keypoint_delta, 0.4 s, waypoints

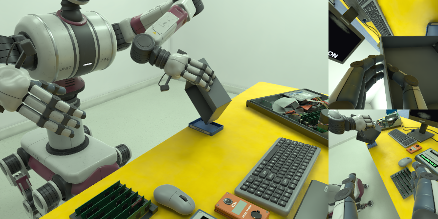R -214 220 525, 69 56 46, 47 15 -87, 126, tips 0 -75 145, 23 74 147, 0 74 147, -23 74 147. L 139 258 802, 89 42 -15, -12 54 83, 0, tips 0 10 144, 23 -6 145, 0 -5 145, -23 -3 144. Camera 480, 0 40 92, 100 0 0

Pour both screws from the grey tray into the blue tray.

R500500500 L491509499505490498503490498t500475485i500515493m500512494r500511494
